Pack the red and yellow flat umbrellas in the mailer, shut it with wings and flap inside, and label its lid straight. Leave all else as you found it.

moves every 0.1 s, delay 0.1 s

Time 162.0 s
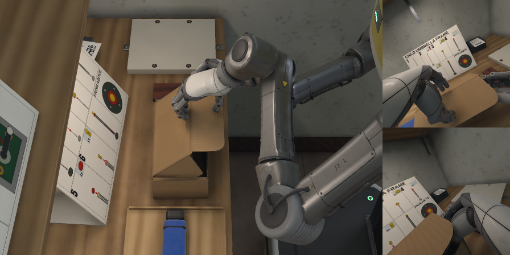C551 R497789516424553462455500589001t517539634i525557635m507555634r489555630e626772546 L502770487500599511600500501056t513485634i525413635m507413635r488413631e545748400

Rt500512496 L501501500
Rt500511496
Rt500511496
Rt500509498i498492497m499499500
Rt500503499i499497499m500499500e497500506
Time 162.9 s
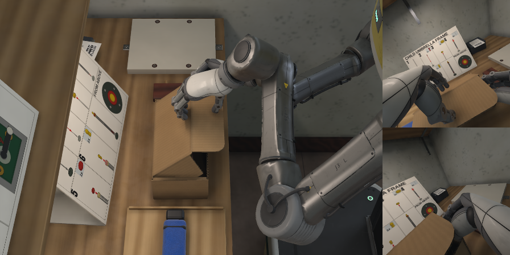C551 R497789516424553461455500589003t516538635i525559635m507556635r489555630e625772548 L502771487497599510600503501056t513485634i525413635m507413635r488413631e545749400

Rt500497500i500503500m500503500r500504500
Rt499493500i500507500m500509500r500509500
Rt498489499i500511500m500513500r500512501
Rt498488499m500511500r500512501
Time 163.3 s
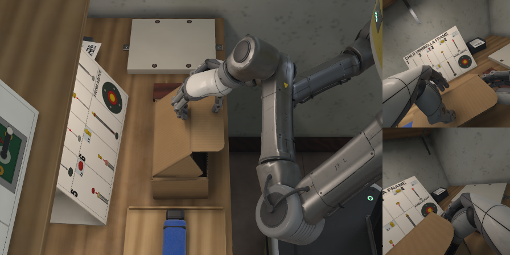C551 R497789516425553461454500589014t516534634i525565635m507563635r489562630e625772548 L502771487497599511600502501056t513485634i525413635m507413635r488413631e545749400

Rt498490499r500508501
Rm500502501r500504500
hold
R502499499t500500501
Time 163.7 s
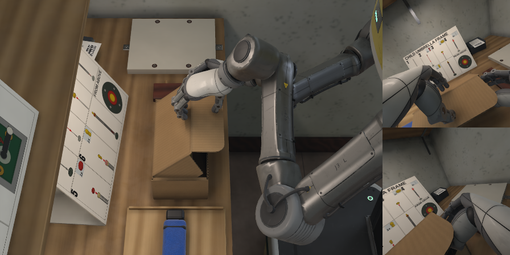C551 R497789516425553461454500589033t514523633i525572635m507572635r489572631e625772549 L502771487498599510600502501056t513485634i525413635m507413635r488413631e545749400

Rt500501501
R504498500t500502501
R506498500t500503500
R512497501500500500500t500503500
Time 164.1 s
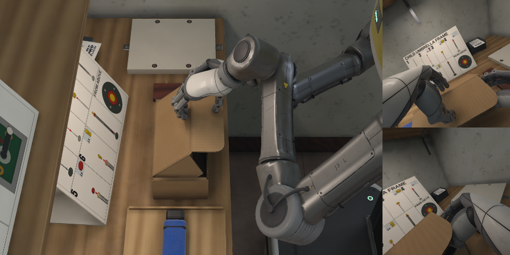C551 R499789516425553461454500589031t514524634i525572635m507572636r489573631e627772548 L502771487497599511600502501056t513485634i525413635m507413635r488413631e545749400

R518495503500498500500t501504500
R521495512501494498500e516493525 Lt500500501
R518495520502490497500e511490542
R513495526503487496500t500501500e504486556
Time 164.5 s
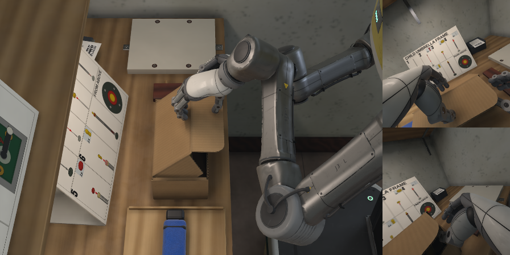C551 R506787520429555456447500585027t515528634i525572635m507572636r489573631e633769558 L502771487497599511600503501055t513485635i525413635m507413635r488413631e545749400

R507494528504484495500t500501500
R499492523506483495500
R493491516507483495500 Lt500500499
R488491510507484495500
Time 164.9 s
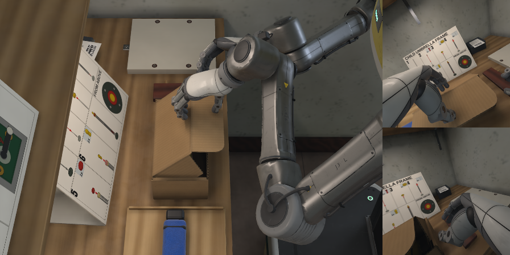C551 R507785529443563446431499572027t515529634i525572635m507572636r489573631e630763578 L502771488497599510600503501056t513485635i525413635m507413635r488413631e545749400

R486490508507484495500
R485490508508483495500e457468550
R486490508508483495500e456464547
R486490508507484495500e457461541 L500502499
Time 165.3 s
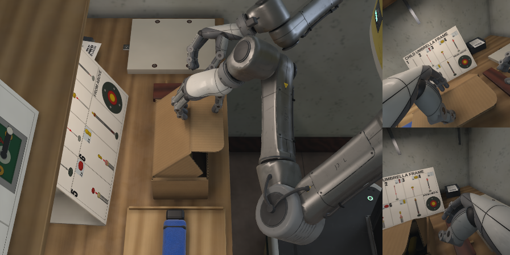C551 R501781533465573442413498550026t515529634i525572635m507572636r489573631e610748604 L502771488497599510600503501056t513485634i525413635m507413635r488413631e545749400

R486490507507484495500e457459536 L500504499500500499500
R485491505508484496500e458459530 L500504499
R501499500500500500500 L501499500
R500502500 L501498502
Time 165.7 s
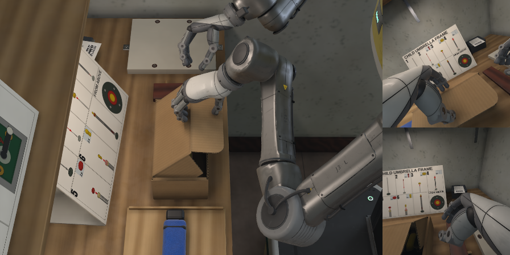C551 R499780534474577442408499540026t515529634i525572635m507572636r489573631e602740612 L502772487498599510600501501056t513485634i525413635m507413635r488413631e545749400

Lt500499500
hold
hold
hold
Re505510492
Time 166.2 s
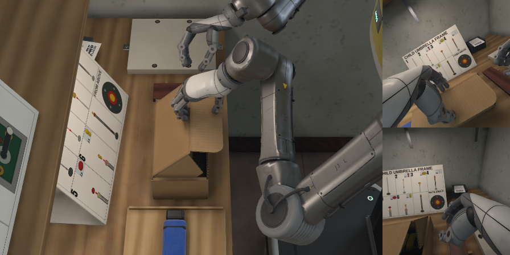C551 R499780534474577442408499540026t515529634i525572635m507572636r489573631e602740611 L502772487498599510600501501056t513485634i525413635m507413635r488413631e545749400

R501499499e515522480
Re520530471
Re520532466
Re519532461
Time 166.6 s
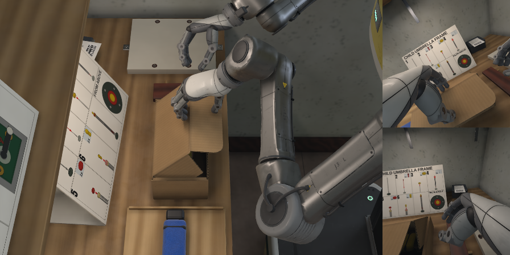C551 R499780534474577441408499539026t515529634i525572635m507572636r489573631e609751601 L502772488498599510600501501055t513485634i525413635m507413635r488413631e545749400

Re517530458
Re515528454 Lt500500501
Re512527451
Re509523453
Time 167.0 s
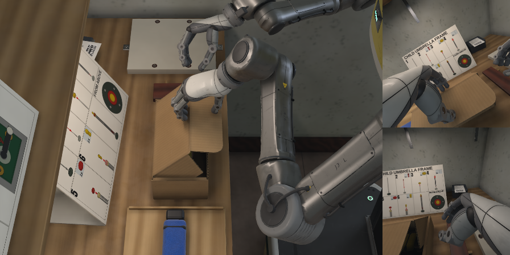C551 R499780534474577441408499539026t515529634i525572635m507572636r489573631e617763582 L502772488498599510600501501055t513484634i525413635m507413635r488413631e545749400

hold
Re500504489
Lt500501499
hold
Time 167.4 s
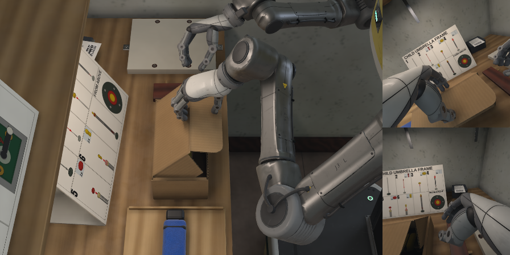C551 R499780534474577441408499540026t515529634i525572635m507572636r489573631e618766575 L502772488498599510600501501055t513485635i525413635m507413635r488413631e545749400

R501499500
R499498500501499500500
R495497500502496499500
R489496499504493499500
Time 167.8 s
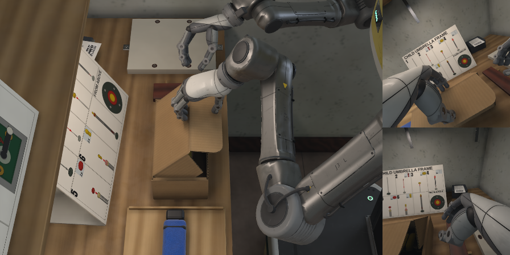C551 R498780534476578442407499537026t515529634i525572635m507572636r489573631e616766577 L502772488498599510600502501056t513485634i525413635m507413635r488413631e545749400

R483494499507489498500
R481494498509486498500 L499500498
R483495496511486499500 L498502497500501500500
R486497494512486500500 L498503496
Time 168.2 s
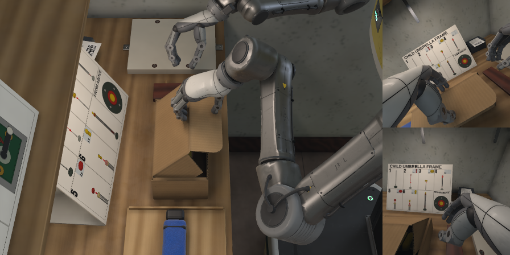C551 R490779533488585449402498519026t515529634i525572635m507572636r489573631e601760587 L501772487499599510600501501056t513486634i525413635m507413635r488413631e545749399

R487498493512486501500 L499502496
R488499492511486502500 L500501497501501500500
R488500492512486502500 L500501498t500499501
R488500492512486501500 L500500498500500500500
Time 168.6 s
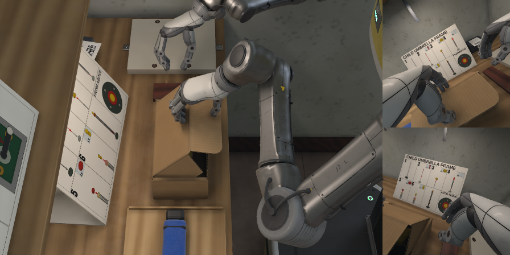C551 R486779531495592461400495501026t515529634i525572635m507572636r489573631e591756591 L501773486499599511600501500056t513486634i525413635m507413635r488413631e546749398

R488499492512486501500 L501500499
R488499492512486502500 Lt500498500
R488499491511487502500
R488499491511487501500
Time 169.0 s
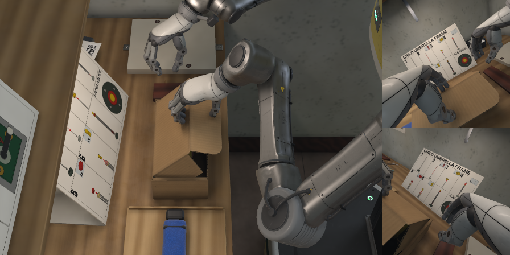C551 R480780529499598478402494479026t515529634i525572635m507572636r489573631e579750594 L501773486499599511600501500056t513486635i525413635m507413635r488413631e546749398

R488500492512486501500
R488501490511486501500 Lt500499499
R488501487510485502500
R488502482507484502500
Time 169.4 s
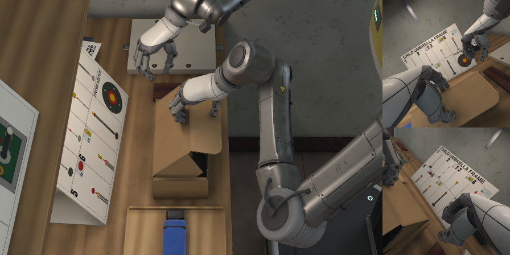C551 R475781526501600494409498458026t515529634i525572635m507572636r489573631e567744594 L501773486499599511600501500055t513485634i525413635m507413635r488413631e546749398

R487505475504484501500 Lt500499500
R486507470502483500500
R486508467500482500500
R486508467499482500500
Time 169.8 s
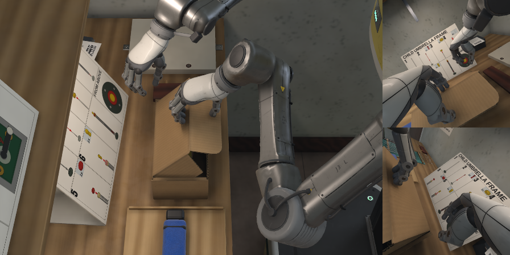C551 R468783515500600501423501437026t515529634i525572635m507572636r489573631e555740589 L501773486499599511600501500055t513485634i525413635m507413635r488413631e546749398

R487509467499482501500
R491511469500483501500
R496515473500485500500
R500519478499488500500
